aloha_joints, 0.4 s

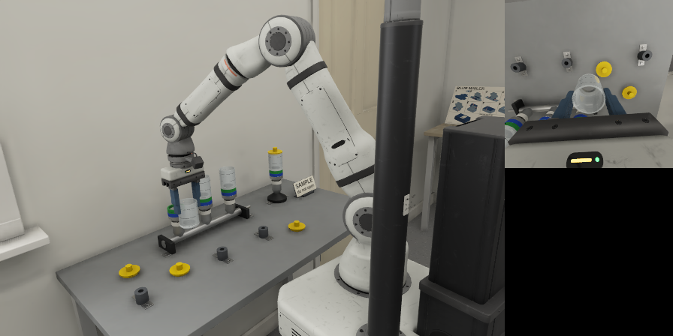R joints -27 23 105 0 53 19, 510 228 183, -1 0 -100, -15 99 0, 55. Torso joints 476. Base. Camera -382 613 585, 78 -54 -30, -58 -81 -6
[-0.470, 0.394, 1.829, -0.001, 0.925, 0.323, 0.50, 0.476, 0.000, 0.000, 0.000]

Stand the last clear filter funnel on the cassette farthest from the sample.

[-0.380, 0.531, 1.479, -0.004, 1.134, 0.235, 0.48, 0.476, 0.000, 0.000, 0.000]
